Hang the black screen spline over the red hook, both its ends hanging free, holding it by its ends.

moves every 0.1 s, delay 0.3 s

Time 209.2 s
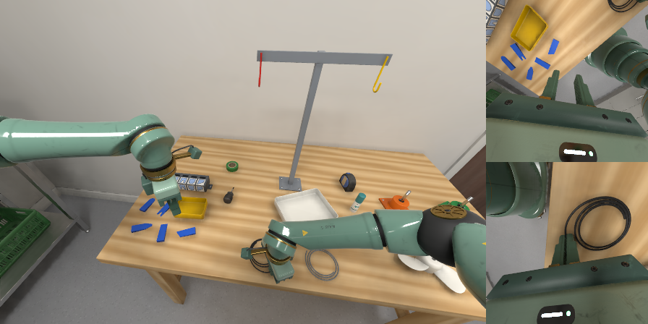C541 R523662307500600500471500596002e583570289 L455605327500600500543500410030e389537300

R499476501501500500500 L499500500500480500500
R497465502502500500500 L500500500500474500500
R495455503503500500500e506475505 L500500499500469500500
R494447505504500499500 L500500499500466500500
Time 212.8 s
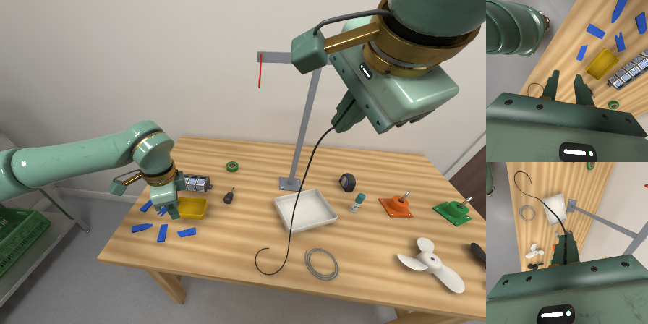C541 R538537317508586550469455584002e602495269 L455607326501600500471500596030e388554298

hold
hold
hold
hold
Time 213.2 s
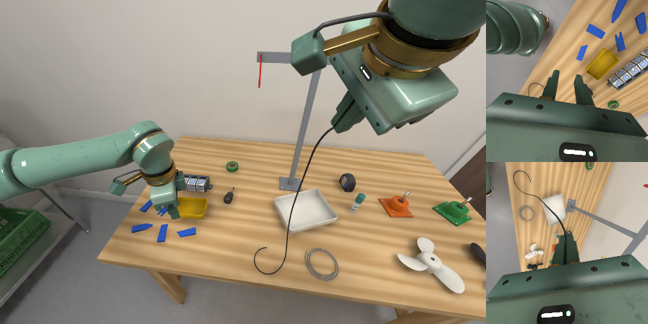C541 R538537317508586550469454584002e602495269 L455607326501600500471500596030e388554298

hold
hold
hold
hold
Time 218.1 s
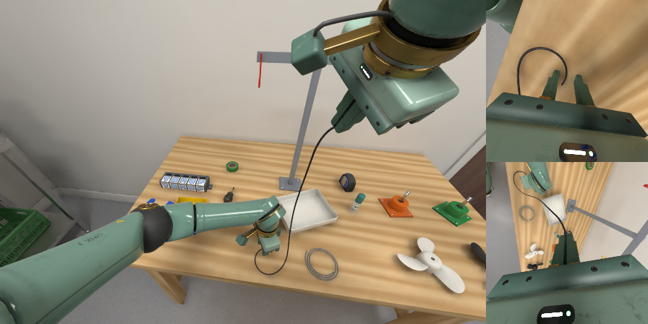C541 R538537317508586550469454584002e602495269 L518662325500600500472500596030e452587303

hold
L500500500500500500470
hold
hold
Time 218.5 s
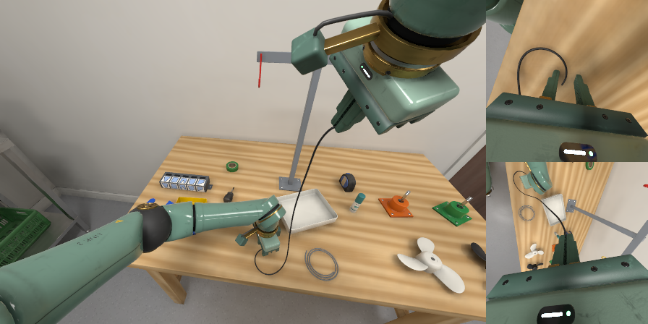C541 R538537317508586550469454584002e602495269 L517662325500600500472500596030e451587303

hold
hold
hold
hold
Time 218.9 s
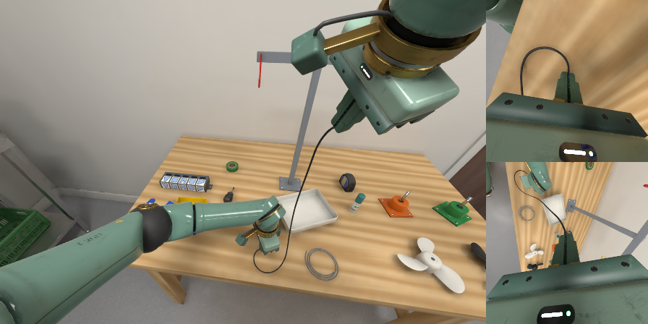C541 R538537317508586550469454584002e602495269 L518662325500600500472500596002e451587303

hold
hold
L500496500
L500491500
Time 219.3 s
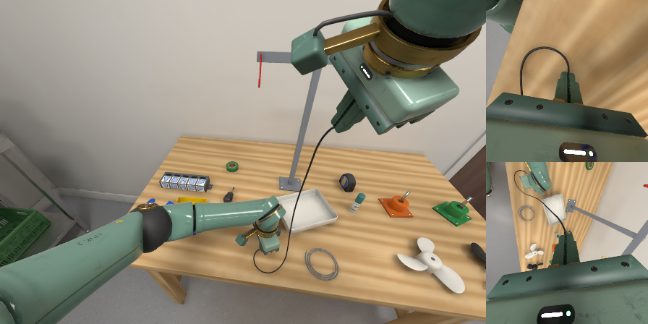C541 R538537317508586550469454584002e602495269 L518662325500600500472500596002e451587303

L499484500501500500500
R500499500 L498479501501499500500
R502497502501500500500 L494470504502498499500
R504495504502499500500 L490462508504497498500
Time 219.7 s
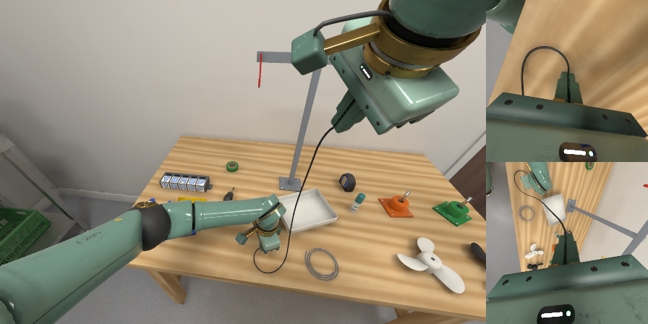C541 R538537317508586550469454584002e602495269 L517658326500600501472499596002e450585304

R506494506504499499500 L485455513506496497500
R507492508505499499500 L481451517508494496500
R509490510507499499500 L476447521510492495500
R511489512508499499500 L472446523512491494500
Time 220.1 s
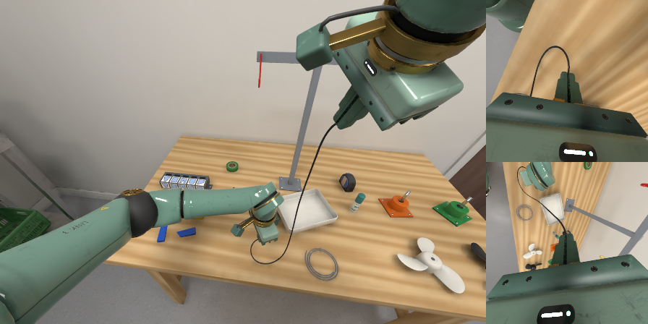C541 R539535319508585552469452582002e604495268 L514644329503600507468495595002e442579309

R511489512508499499500 L470444525513491494500
R511488512508498499500 L470445525513491494500
R511487512508498499500 L469444526513491494500
R511488512508499499500 L470444526513491494500
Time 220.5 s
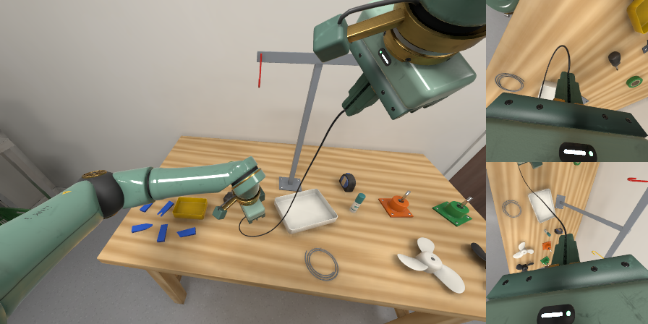C541 R543531323508579561467445576002e607496265 L503621338510597524456483588002e426569312

R511488512508499499500 L470443525513491494500
R512488512508498499500 L470443525513491494500
R513487513509498499500 L470443525513491493500
R514486515509499499500 L471443523512492492500
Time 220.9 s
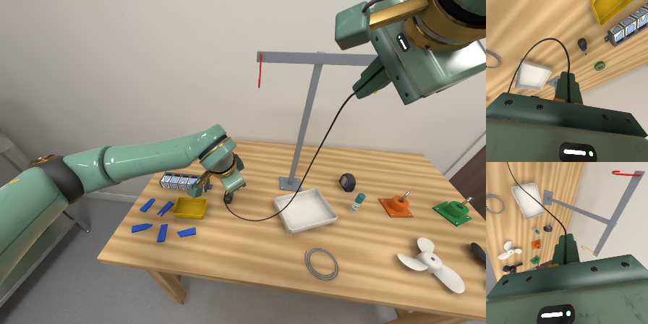C541 R548526329508571570464437569002e610497263 L490598349514589543443472578002e412559312

R515485516509499499500 L471442522512493490500
R516484517510498499500 L472443521512494490500
R518482519511498499500 L473443521513495489500
R519481520511498500500 L474443520512496488500
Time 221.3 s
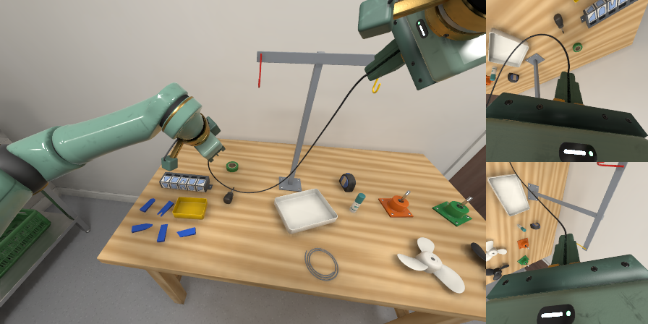C541 R554521335507562578462430560002e614499260 L478574359518578559431467565002e401552308

R519481521511498500500 L473442519512496487500
R518481521511498500500 L473442519512496487500
R518481520511498500500 L473442518513496487500
R519481520511498499500 L473441519513496487500
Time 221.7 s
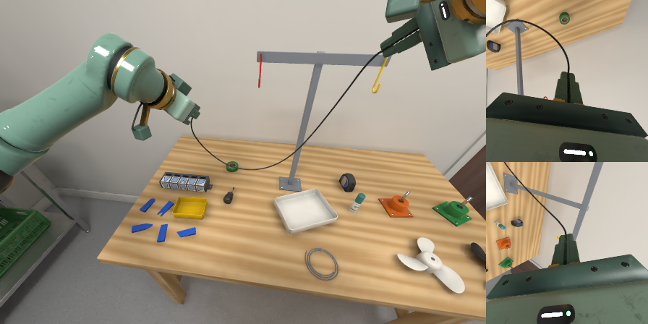C541 R562513344505550587459422547002e618503258 L467550368526563573422470555002e392548303

R519481520511498499500 L473441518513496488500
R519480520511498500500 L473442518512496488500
R519481519511498500500 L473443518512496488500
R517483518510498500500 L475446517512497488500
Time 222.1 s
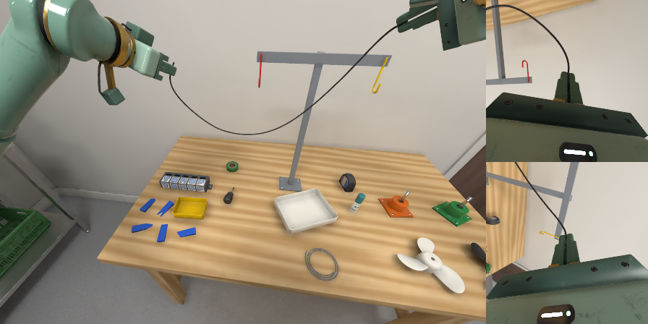C541 R569506353502536593457416534002e621508257 L455526376532544584414476545002e389546300

R515485515509499500500 L479454514510497490500
R512488512507499500500 L483463511508497492500
R509491508505499499500 L488473507506498494500
R505494505503499499500 L491483504504499496500
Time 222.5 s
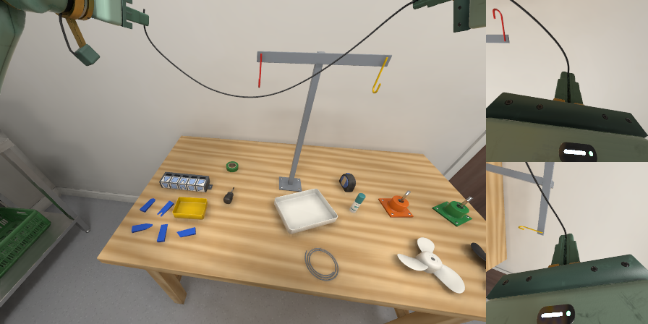C541 R576499360500524597457413522002e623511257 L446506382534527590409483539002e389544301

R502496502502500500500 L495492502
hold
hold
hold
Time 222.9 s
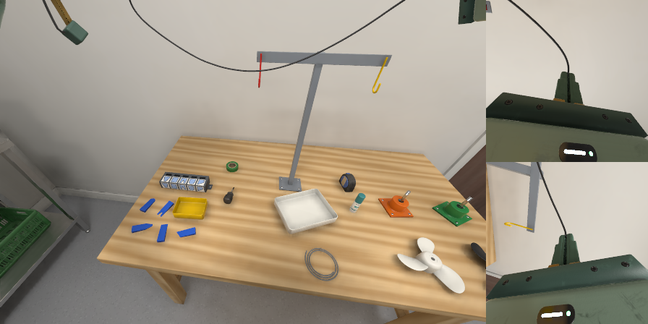C541 R579496363499518598456412516002e623513258 L441496385533517593407488535002e391543302

hold
L500499499
hold
hold
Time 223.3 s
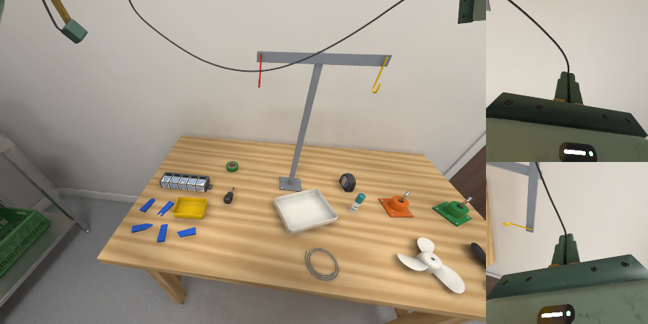C541 R579496363499518598456412515002e623513258 L441496385533517593407488535002e391543302

hold
hold
R500499500 L500500501
R501500504 L501501505
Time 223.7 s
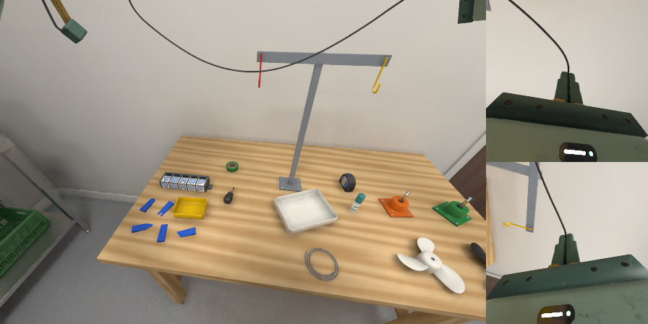C541 R579496363499518598456412515002e623513258 L441496385533517593407488535002e391543302

R502501510 L502502510
R503504519 L503504519501499499500
R504505527 L504505528
R505504532501499500500 L505504533
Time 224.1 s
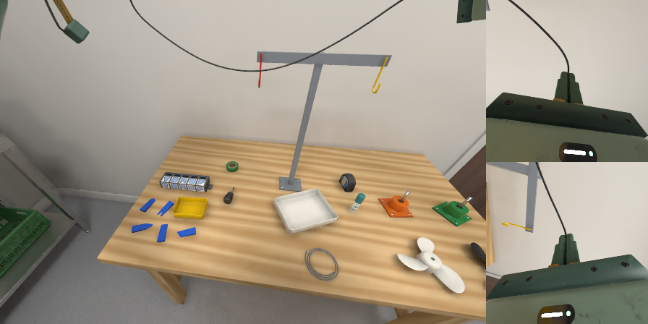C541 R580496365499518598456412515002e623513259 L441496388533517593407488536002e393543304

R506502534502499500500 L505502534501500500500
R506501534 L506501534502500500500
R506501533502500500500 L506501533502499499500
R504505528 L505505528502500499500
